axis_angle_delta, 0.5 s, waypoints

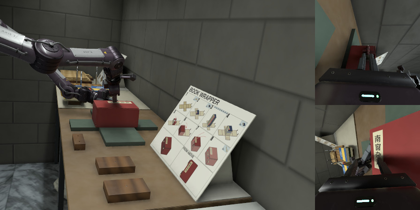R 670 121 149, 21 69 -69, -1 -71 -71, 60. L 711 155 86, 79 -61 -8, 0 -13 99, 10. Base. Camera 364 -1248 457, 35 90 -24, 93 -34 11

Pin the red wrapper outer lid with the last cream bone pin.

right position: 0.0 0.0 -0.2; rotation: -0.28 0.95 -0.11 0.1; gripper: 6.0
left position: -0.3 0.2 0.0; gripper: 2.6
base: 0.0 0.0 0.0
